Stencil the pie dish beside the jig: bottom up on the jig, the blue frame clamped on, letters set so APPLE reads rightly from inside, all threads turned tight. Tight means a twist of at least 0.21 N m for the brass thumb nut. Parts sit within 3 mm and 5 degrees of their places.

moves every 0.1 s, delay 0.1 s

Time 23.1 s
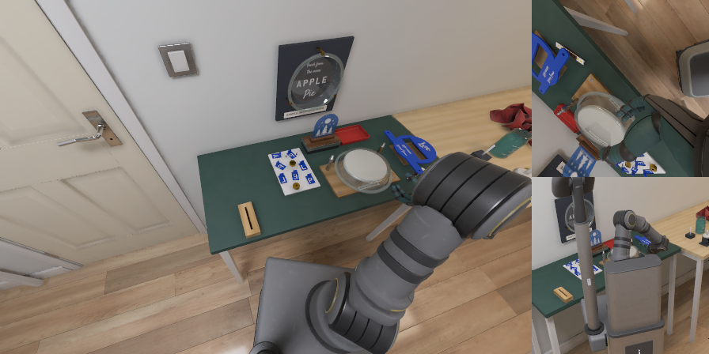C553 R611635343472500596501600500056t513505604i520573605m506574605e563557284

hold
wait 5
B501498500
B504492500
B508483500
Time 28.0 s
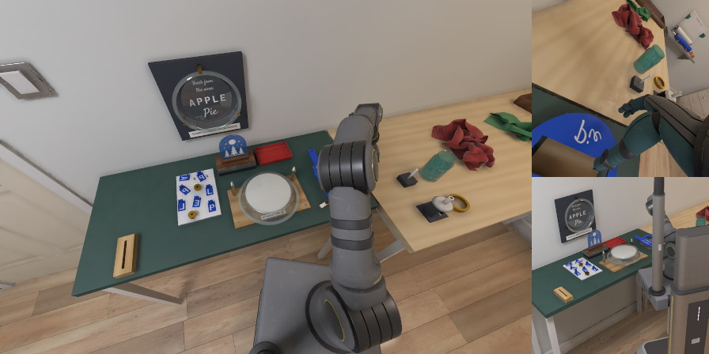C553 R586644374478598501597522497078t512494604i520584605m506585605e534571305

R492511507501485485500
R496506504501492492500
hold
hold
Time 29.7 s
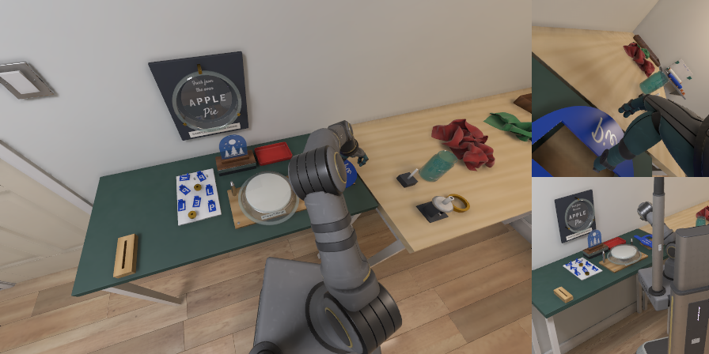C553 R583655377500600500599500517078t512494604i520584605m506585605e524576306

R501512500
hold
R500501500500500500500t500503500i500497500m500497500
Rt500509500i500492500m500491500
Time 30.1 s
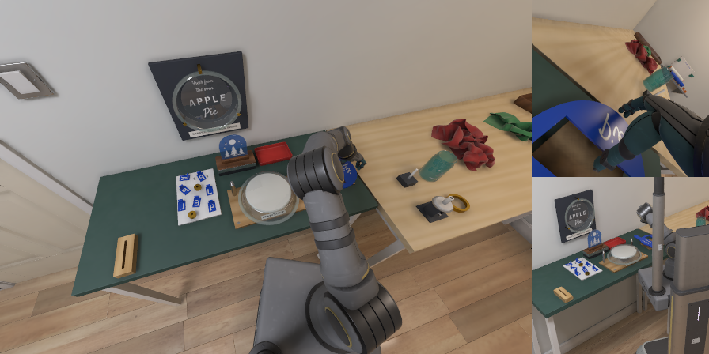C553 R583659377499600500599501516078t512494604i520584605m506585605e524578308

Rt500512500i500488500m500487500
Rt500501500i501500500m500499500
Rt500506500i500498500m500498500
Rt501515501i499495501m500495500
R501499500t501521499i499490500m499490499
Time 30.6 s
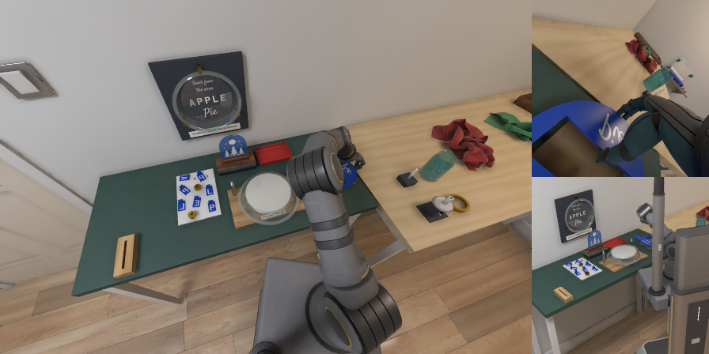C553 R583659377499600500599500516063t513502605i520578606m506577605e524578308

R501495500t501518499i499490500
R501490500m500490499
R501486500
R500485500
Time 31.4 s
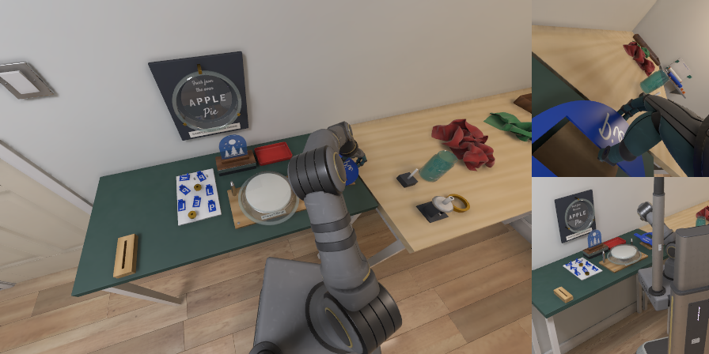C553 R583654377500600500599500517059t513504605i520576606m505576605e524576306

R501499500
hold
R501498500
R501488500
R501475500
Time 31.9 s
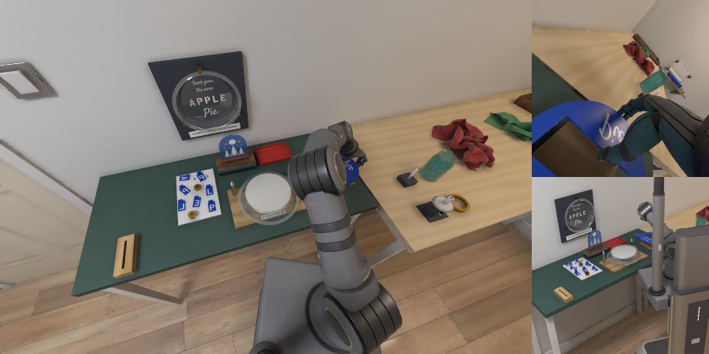C553 R583654377500600500599500517059t512504604i520576606m505576605e524576306

R500457500
R498445498500501501500
R485446491500508501500
R471454482500517501500
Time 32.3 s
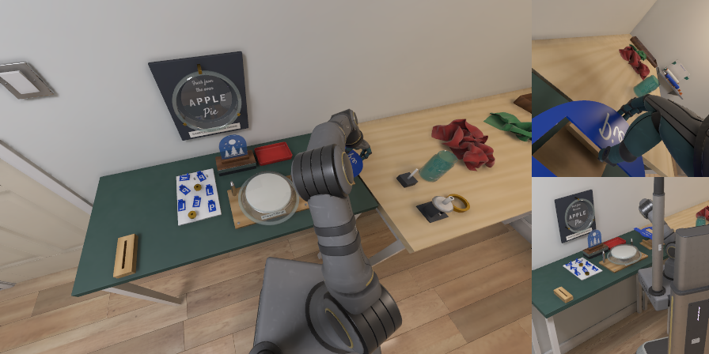C553 R583641377499600500599500516059t512504604i520576606m505576605e525571303

R455471472500525500500
R444484466499531500500
R438494462499534500500
R436498461499536500500
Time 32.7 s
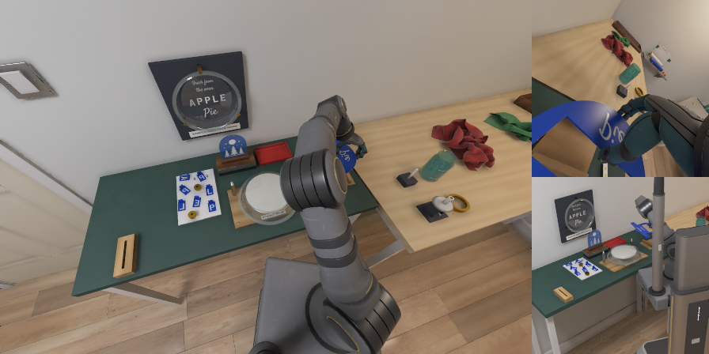C553 R569632369499600501600501491059t512504604i520576606m505576605e519568297

R436500461499536500500
R436500460499537500500
R435500460499537501500
R435500460500537501500
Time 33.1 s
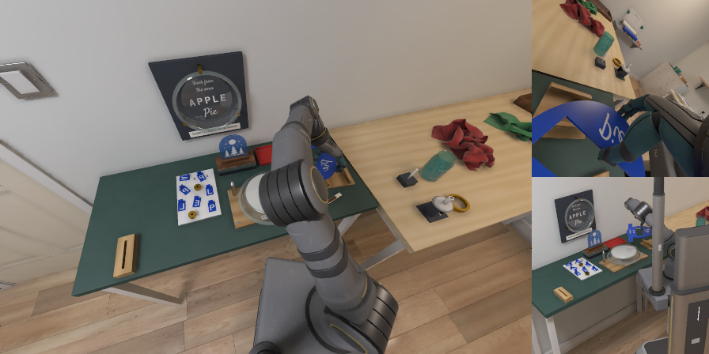C553 R550632357500600501589501454059t512504604i520576606m505576605e511568292

R435500460500536501500
R435500461499536500500
R435500460499536501500e484504485
R436501461499536501500
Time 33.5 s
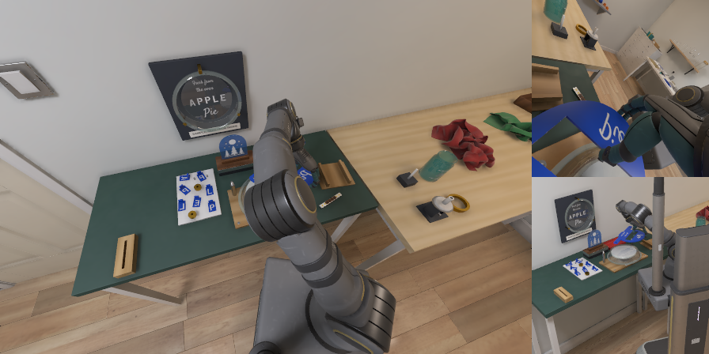C553 R529632345500600502565501424059t512504604i520576606m505576605e506569287

R440507463499534501500
R447515467499530501500
R463523477499522500500
R479527486
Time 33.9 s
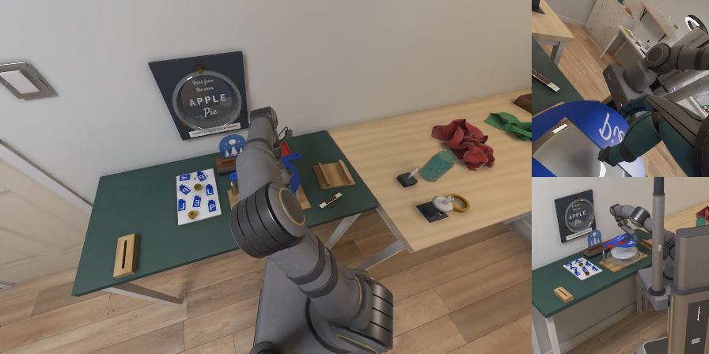C553 R511634334500600501535501406059t512504604i520576606m505576605e502570282

R491522494
R498513498500503501500
hold
R501501500
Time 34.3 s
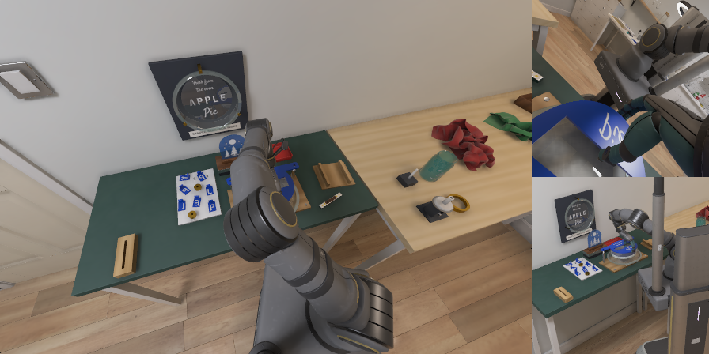C553 R507641332500600501527501404059t512504604i520576606m505576605e499572281

hold
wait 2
R501501501
R501503501501499500500
R501504501
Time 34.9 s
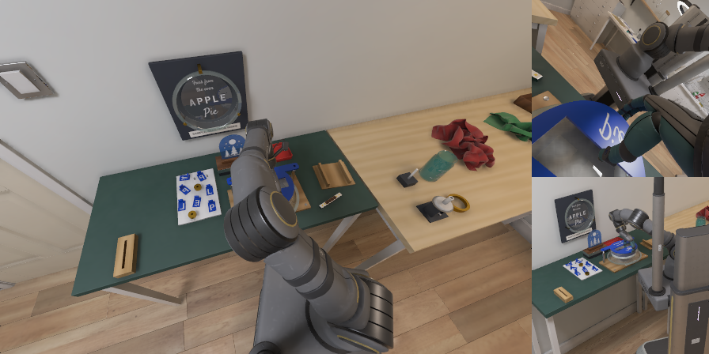C553 R507641332500600501527501404059t512504604i520576606m505576605e499572281

R501504501
R502503501500499500500
R502502501500498500500
R501501500500500500500
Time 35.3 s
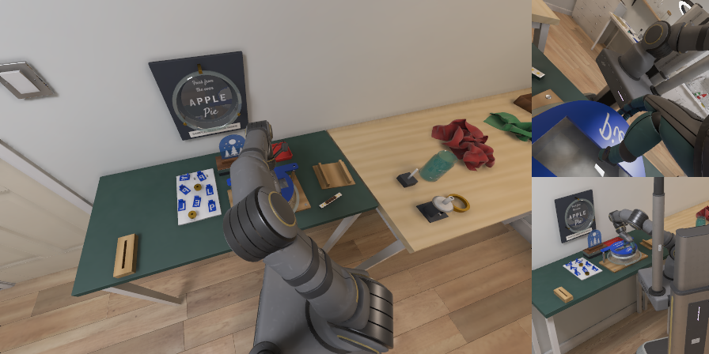C553 R507642332500600501528501404059t512504604i520576606m505576605e499573281

R500501500500503500500
R500500500500502500500
R501500500500500500500
R502501500
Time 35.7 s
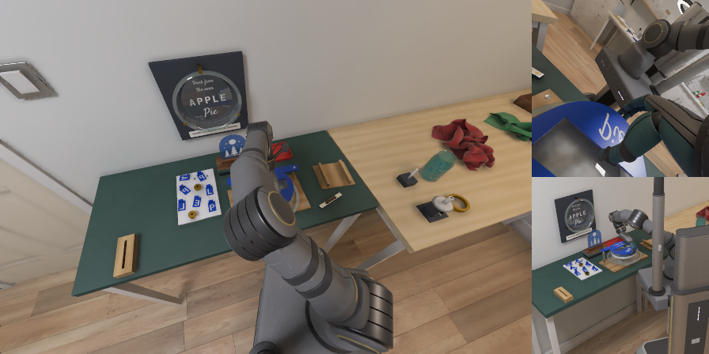C553 R507643332500600501526501404059t512504604i520576606m506576605e499573282

R501501500
R501501500
hold
hold
R501502500501500499500
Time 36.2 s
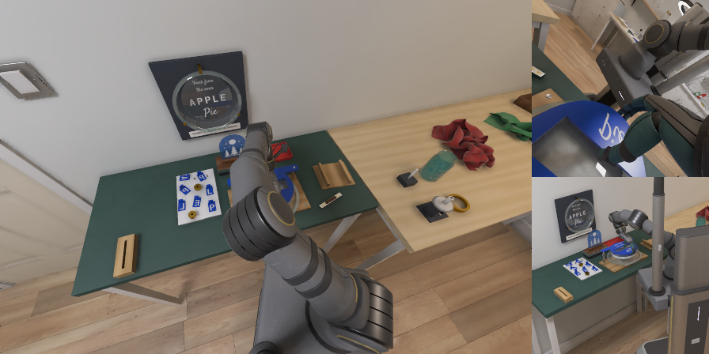C553 R507643332500600501527501404059t512504604i520576605m505576605e499573282

R501504500
R501506500501500498500
R501506500
R501505500
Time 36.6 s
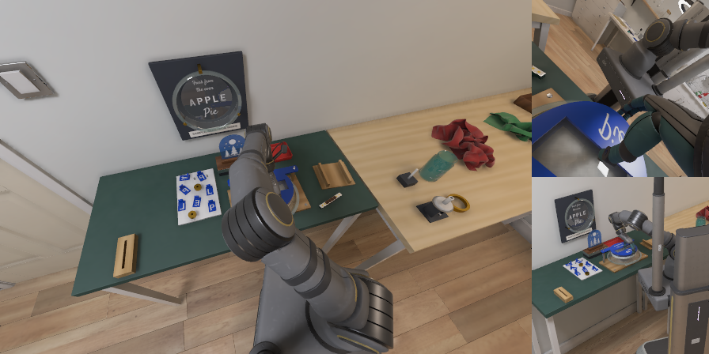C553 R507645332502600502527501404059t512504604i520576606m505576605e498574282

R501504500500500500500t500514500i501493500m500493500
Rt500505500i500498500m500498500
Rt500499500i500501500m500501500
R501499500t500499500i499502500
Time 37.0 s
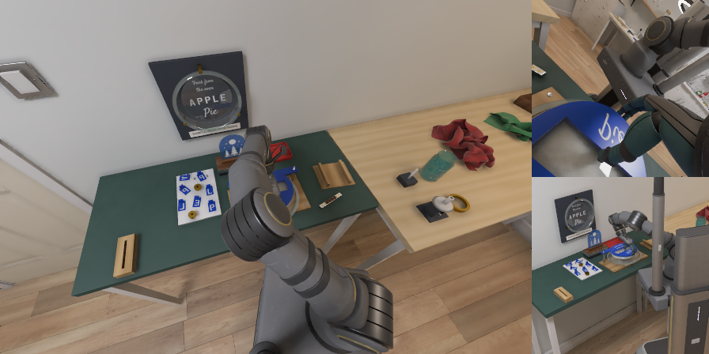C553 R507646332502600502527501404061t512503604i520576605m505576605e498574282

Rt500499500i500502500m500502500
Rt500498500i500502500m500503500
Rt500494500i500505500m500506500
Rm500504500
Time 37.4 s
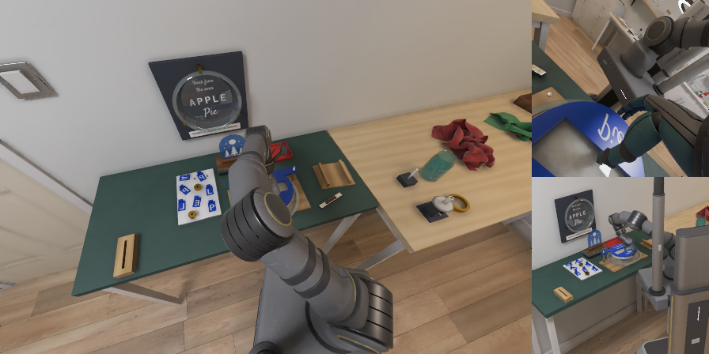C553 R507646332502600502527501404066t512501604i520579605m506579605e498574282

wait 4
R501500501
hold
hold
R501500500
hold
hold
R501489500500499500500
R500478501500497500500t500503500i500497500m500497500
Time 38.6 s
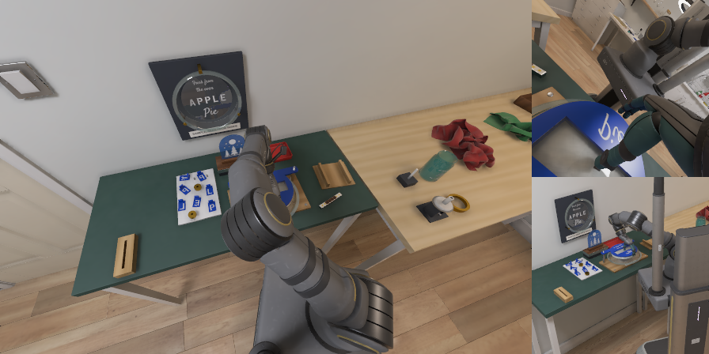C553 R507646332502600502527501404074t512496604i520583605m506582605e498574282

R493468503500486500500t500509500i500492500m500491500
R484466506499473500500t500512500i500489500m500488500
R473473510499461500500t500512500i500489500m500488500
R464482513499454500500t500507500m500496500
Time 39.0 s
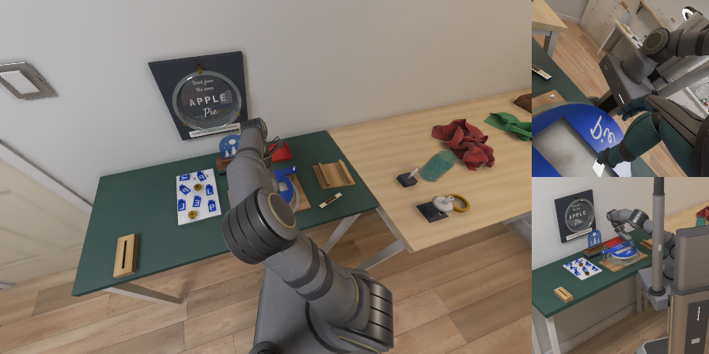C553 R505639333502600502538501408059t512504605i520575605m506574605e499572280

R458490515500451500500t500505500i500498500m500498500
R454494516500449500500t500501500i500499500m500498500
R452497516500449501500m500499500e486513493
R452498517499449500500t501508499i500495499m500496499
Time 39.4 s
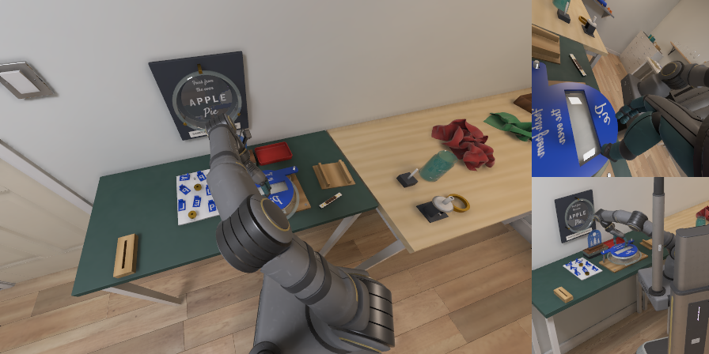C553 R493634338501600502578500438045t512511605i520569606m506569605e496574278

R451499517499449500500t500502500i500498500m500498500
R451500517499448500500t500503500i500498500m500498500
R451500517500448500500t500509499i500495500m500495500
R452501517500448500500t500502500i500499500m500499500
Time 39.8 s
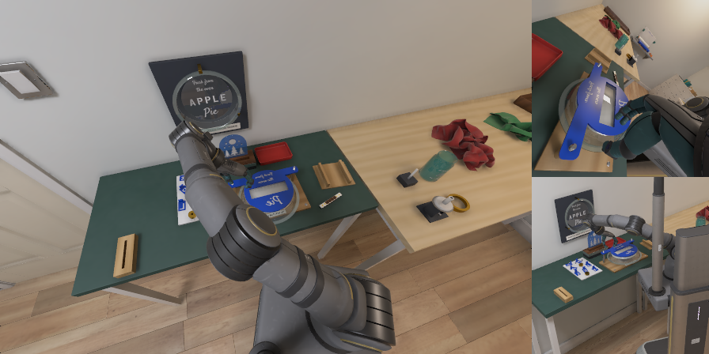C553 R478634343500600501599500488039t513514604i520566605m505566605e492578277

R453503517500449500500t500498500
R455506516500449500500
R457509515500449501500
R459512514500448501500
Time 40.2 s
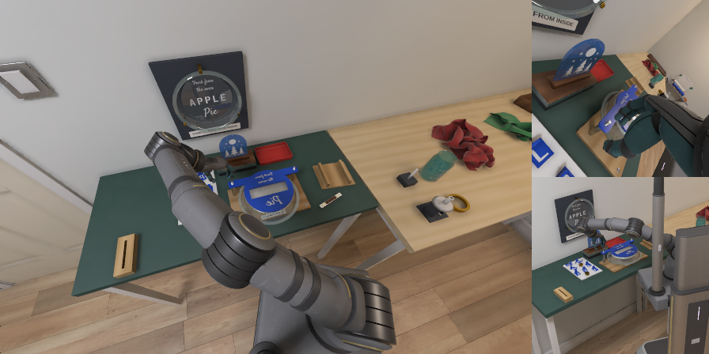C553 R463635348500600500590500543036t513516604i520565605m506564605e490580275

R462516514500448500500
R464519513500448500500
R467523513500449500500
R469525512500449501500
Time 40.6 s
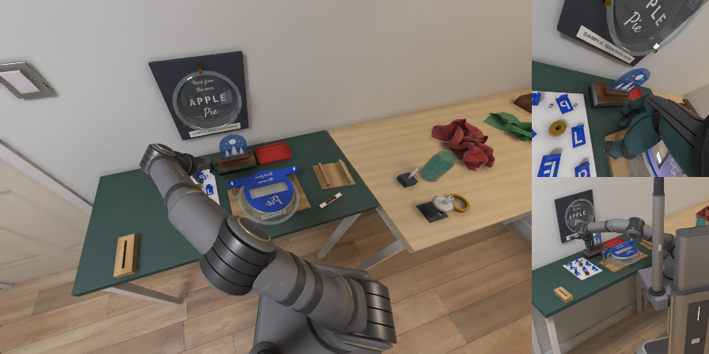C553 R450639353500600500554500584038t513515604i520565605m506565605e491578273

R472528511500450501500
R475529510500452501500
R479526508501458501500
R484522506501467501500
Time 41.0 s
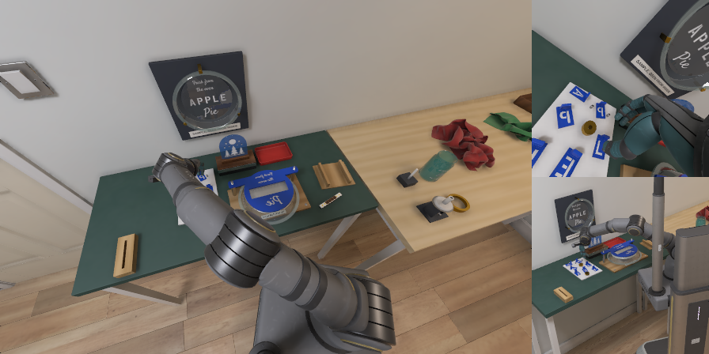C553 R440647356501600499502500600038t513515604i520565605m506565605e493576275

R491514504501479501500
R496507503500489501500
hold
hold
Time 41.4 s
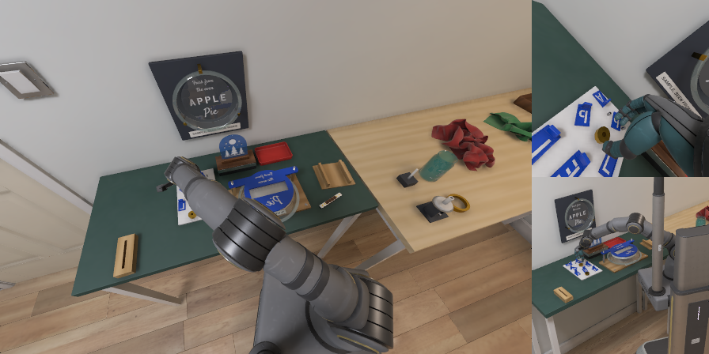C553 R436653358501600501473500596038t513515604i520565605m506565605e495576279

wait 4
R502500500
hold
hold
hold
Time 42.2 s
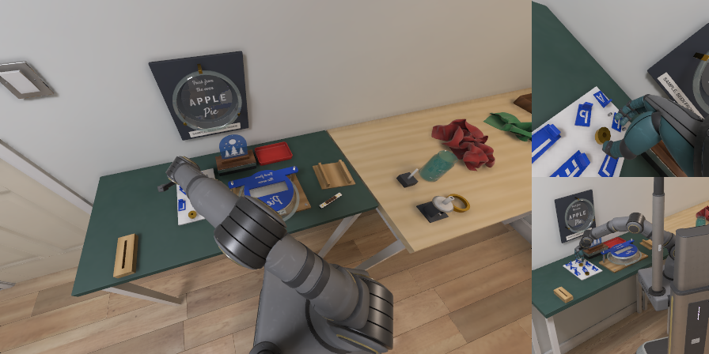C553 R436654358500600500472500596038t513515604i520565605m506565605e495576280

R501508501
R501516501
R501524501
R501525500
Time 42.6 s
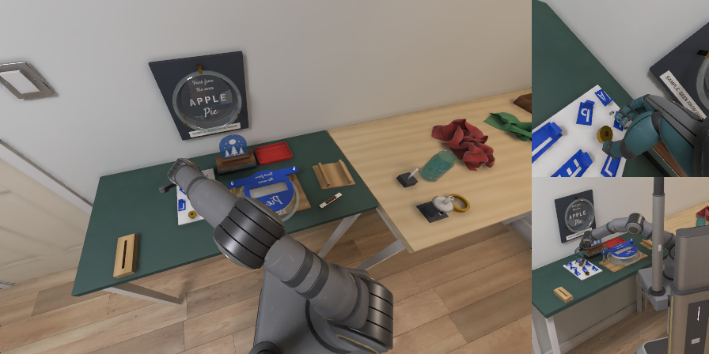C553 R436656358500600500472500596038t513515604i520565605m506565605e495577280

R501518500
R501510500
hold
Rt500502500i500497500m500498500
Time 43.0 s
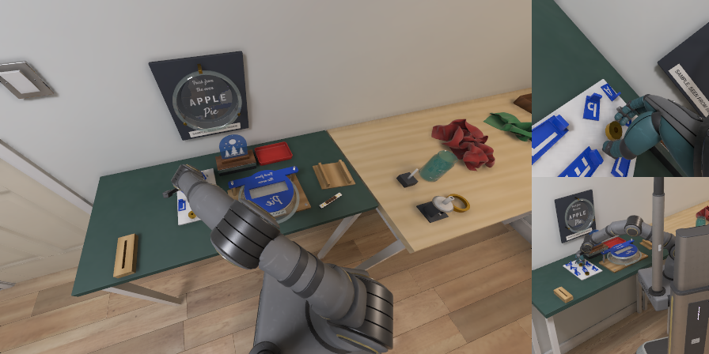C553 R436662358500600500472500596038t513515604i520565605m506565605e493580281

Rt500505500i500492500m500492500
Ri500490500m500490500
Rt500504500i500495500m500496500
Rt500503500i500496500m500496500
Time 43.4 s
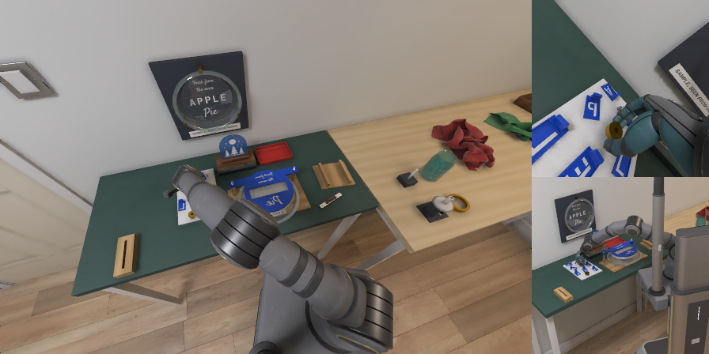C553 R436662358500600500472500596026t513519604i520557605m506557605e493580281

Rt500503500
Rt500499500i500499500m500500501
Rt500504499i500498499m500499499
Rt501508498i500496498m500497498
Rt501510498
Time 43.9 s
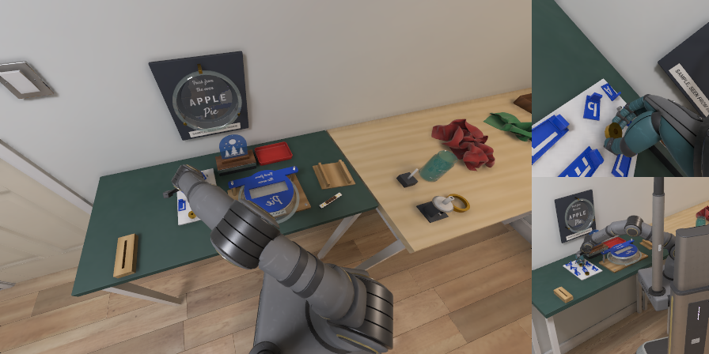C553 R436662358500600500472500596024t513519604i520555605m506556605e493580281

R501498500i499496499m500496499
R501493500
R501487500t500509498i499495499
R501482500m499495498
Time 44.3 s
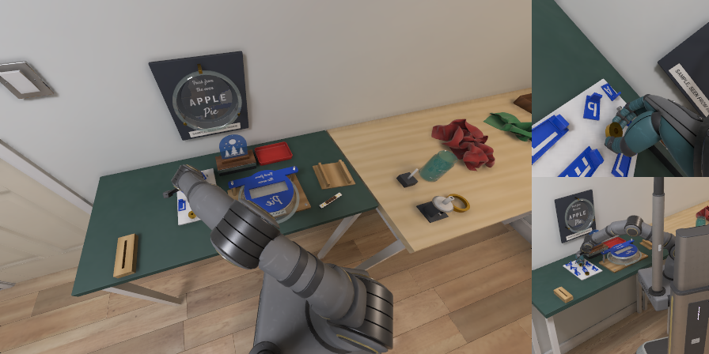C553 R436662358500600500472500596021t513521604i520555605m506555605e493580281

R501481500t500510498
R501486500t501510498i499495499
Rt501511498
Ri499494499
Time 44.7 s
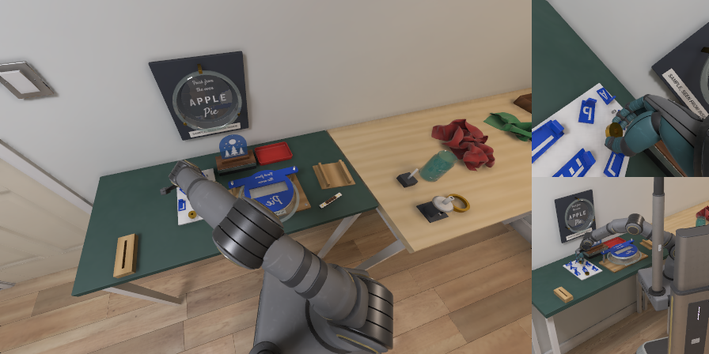C553 R436657358500600500472500596021t513522604i520554605m505555605e494578280

hold
Rt501511497m500495498
hold
R502498501500498500500t501512497m500494498
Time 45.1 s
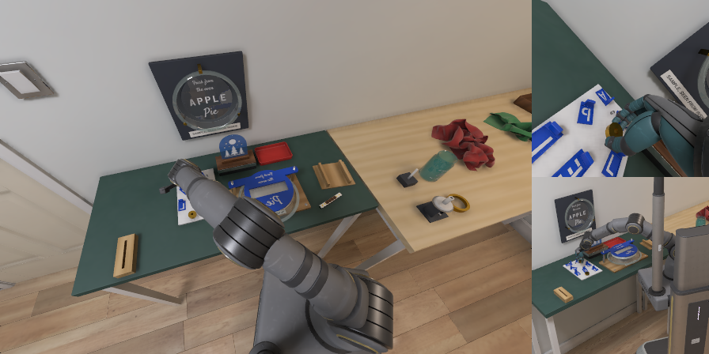C553 R436656358500600500472500596021t513522604i520554605m505555605e495577280

R504493500499492500500
R508486499499485500500i499493498
R513476498499474500500
R518469497500465500500t500512497
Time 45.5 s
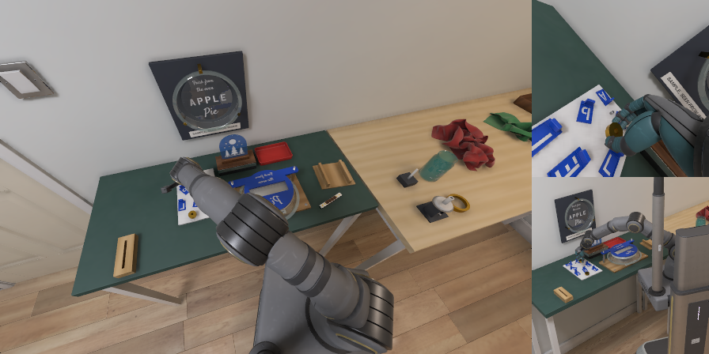C553 R437655358500600500466500594020t513522604i520554605m505555605e497575281

R522464496500458501500
R524462496500454501500
R527462495500452501500
R530464495501450501500e558491527
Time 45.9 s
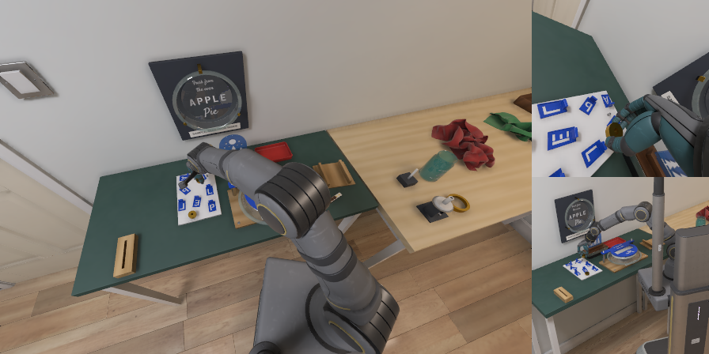C553 R443646357501600499432501574020t513522604i519554605m505555605e513566289

R533468494501450501500e552497524
R537474493500450502500e546503522
R541484492499450502500
R545493492499450501500
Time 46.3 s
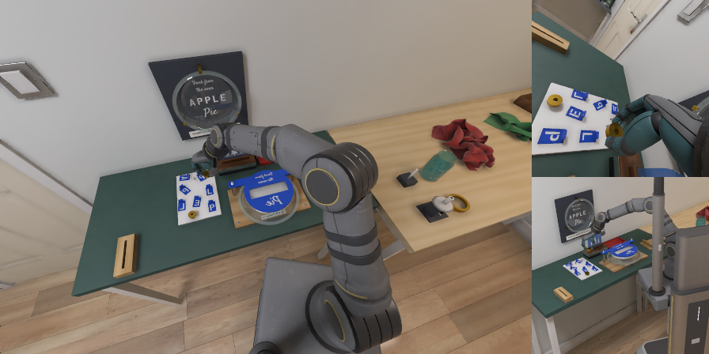C553 R452636355501600501405501530020t512522604i519554605m505555605e530564297

R545502492499451501500
R542508492499453501500
R534512494499460501500
R525513495499468500500
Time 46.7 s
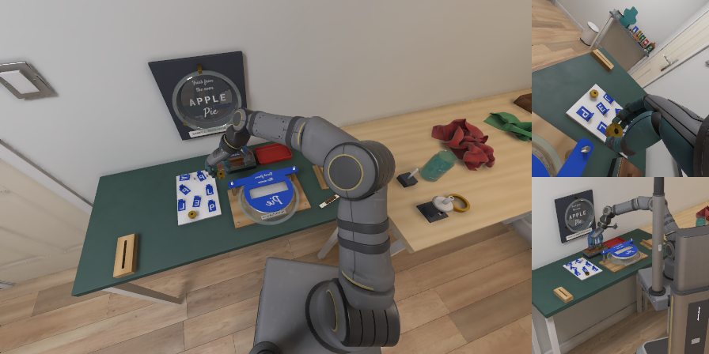C553 R465635352500600501402501478020t512522604i519554605m505555605e539568303

R515510497499480500500
R508506498499489500500
hold
hold
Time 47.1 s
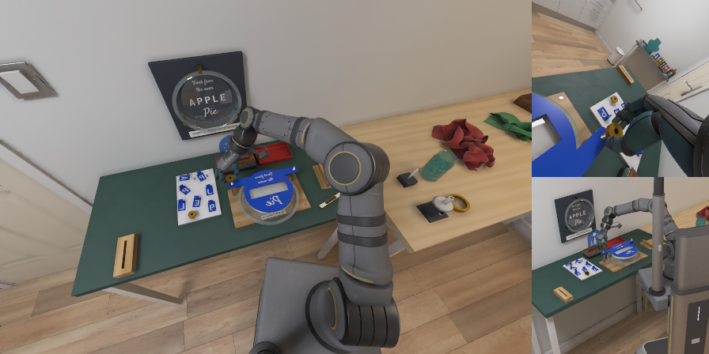C553 R471639351500600500412500452020t512522604i519554605m505555605e541572307

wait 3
R501500500
R501501499
R501503499m500495499
R501505499
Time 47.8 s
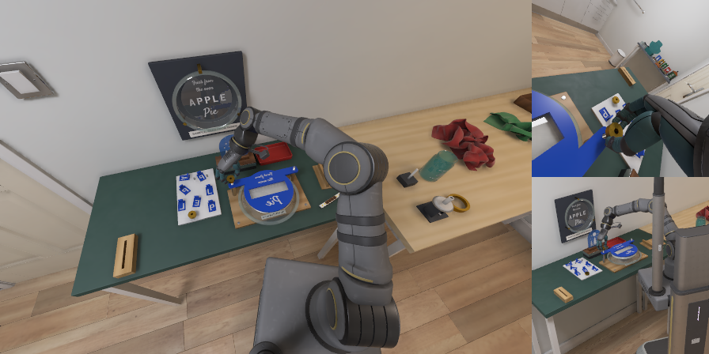C553 R471639351500600500413500451020t512522604i519554605m505555605e541573308

R501506500
R501507500
R501507500
R501505499
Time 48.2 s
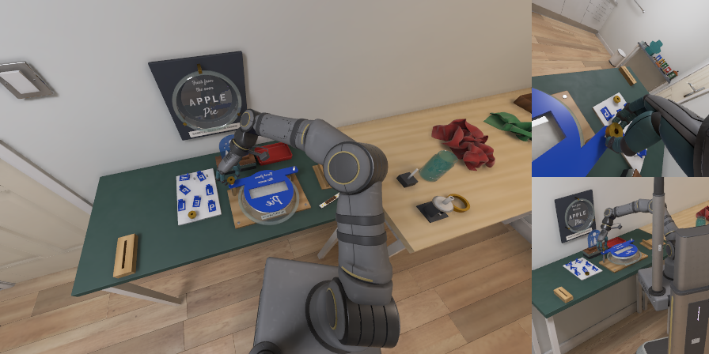C553 R471641350500600500413500451020t512522604i519554605m505555605e541573308

hold
R501501499
hold
hold
R501500499500516500500
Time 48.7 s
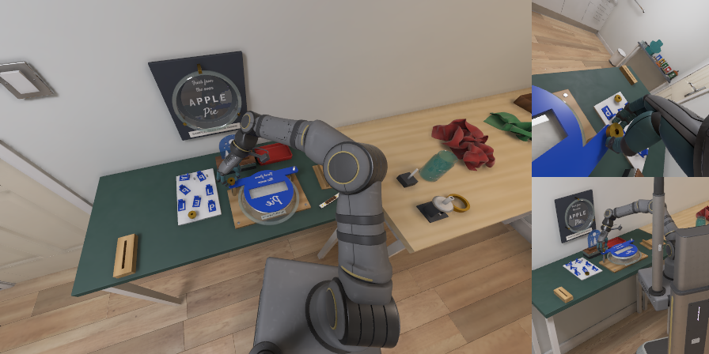C553 R471642350500600500413500451020t512522604i519553605m505555605e541573308

R501500499500533500500
R501500499500547500500t502513496
R501500500500553500500
R501500500500556500500
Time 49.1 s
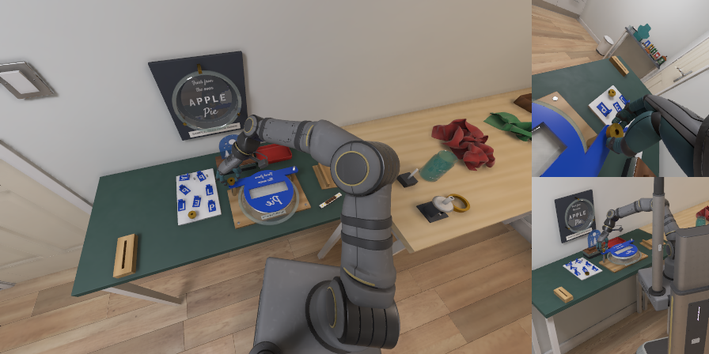C553 R471642350500600500403500474020t511522604i519553605m505555605e543568304

R502500500500557500500t503510498i500496499m500496499
R502501500500557500500t501503500i500499500m500498500
R502501500500554500500t500499500i500501500m500500499
R502500500500539501500t500498500m500501500
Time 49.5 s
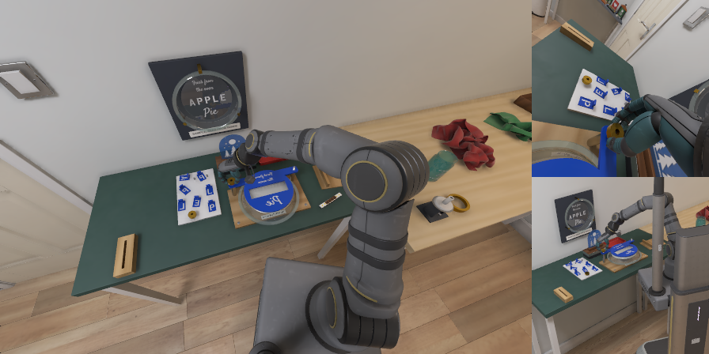C553 R471643350501600500406501533021t511522604i520554605m505556606e541558292

R503498499501523501500t500497500i499502500m500501500
R507498494t500497500i499502500m500501500
R511499490t500495500i500506500m500504499
R520499497500497500500t501497501i500506500
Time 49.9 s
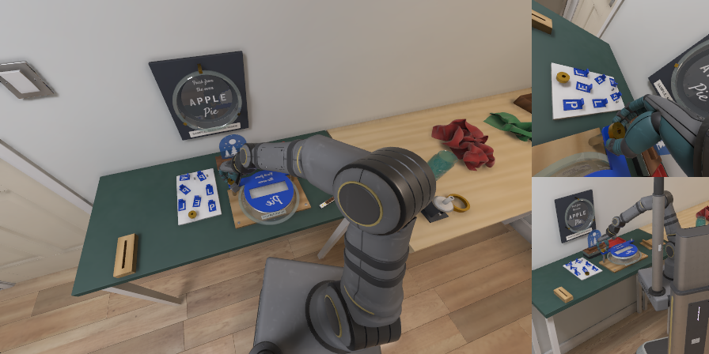C553 R472643350500600500422500562027t510519604i520557606m505560606e536554284

R526499508500492500500t502498500i500504499
R519500523500489499500t502500500m500494498
R506500532500490500500m500491498
R484500527500491500500i498488499
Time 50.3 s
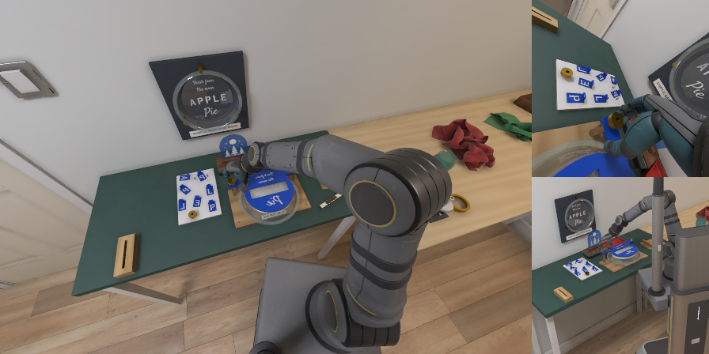C553 R477643351500600500419500558041t512516604i521573605m505566605e540554284

R468500514500492500500i499491499m500499500
R463500492500492500500i500497500
R470499473500492500500m500501501
R487499462500492500500
